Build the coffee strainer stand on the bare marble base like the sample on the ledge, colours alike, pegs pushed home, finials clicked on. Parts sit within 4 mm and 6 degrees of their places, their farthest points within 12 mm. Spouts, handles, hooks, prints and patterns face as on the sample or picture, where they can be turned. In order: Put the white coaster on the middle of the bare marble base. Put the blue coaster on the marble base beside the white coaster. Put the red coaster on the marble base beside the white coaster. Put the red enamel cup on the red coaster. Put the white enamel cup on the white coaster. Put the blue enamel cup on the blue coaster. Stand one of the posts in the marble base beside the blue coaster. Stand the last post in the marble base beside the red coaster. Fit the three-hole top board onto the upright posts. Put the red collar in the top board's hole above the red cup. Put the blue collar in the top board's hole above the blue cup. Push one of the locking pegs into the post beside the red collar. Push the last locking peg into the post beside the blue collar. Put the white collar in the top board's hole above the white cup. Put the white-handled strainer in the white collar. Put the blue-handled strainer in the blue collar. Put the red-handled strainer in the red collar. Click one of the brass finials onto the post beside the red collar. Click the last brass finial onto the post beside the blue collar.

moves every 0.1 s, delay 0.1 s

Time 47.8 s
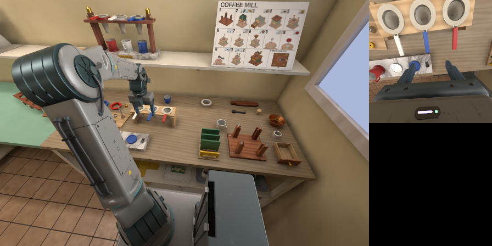C546 R456624389500600500599500485076e452530309 E417546

R556499507500487500500
R556500506500487499500
R556501506500488499500
R556501507500488500500
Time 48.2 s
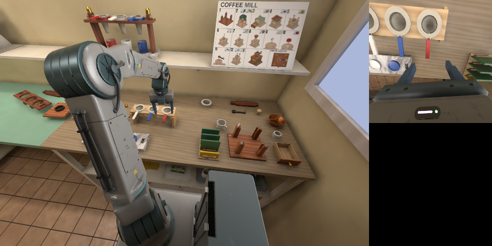C546 R482624392500600500600500507076e462531316 E417546

R556502507500487500500
R556504507500487500500
R556506506500487499500
R556507506500487499500
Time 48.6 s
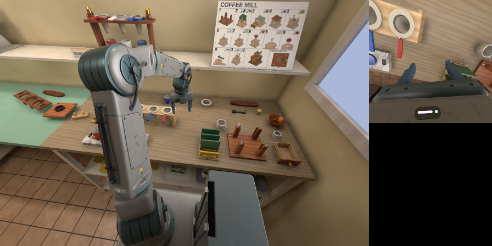C546 R503625395499600500597501523076e469534322 E417546

R555508506501488500500
R555509507501488500500
R555511507500487500500
R554512506500487500500
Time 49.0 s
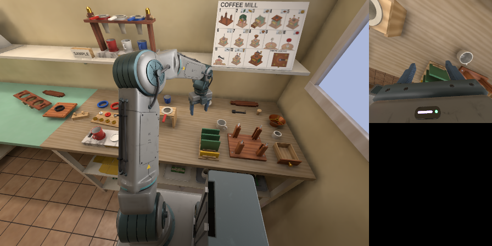C546 R527629398500600500591500541076e481539330 E417546

R554513506500488500500e531523519
R554514506501488499500
R551519506501489499500
R539529505500491500500
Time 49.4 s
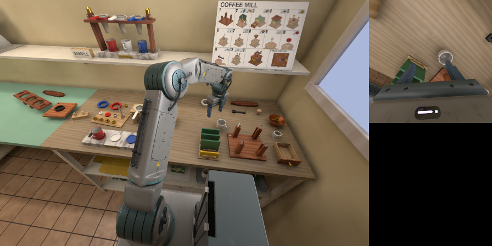C546 R553635401500600500581500559076e499552340 E417546

R526537503500494500500
R512533502
R504522500
R500510499
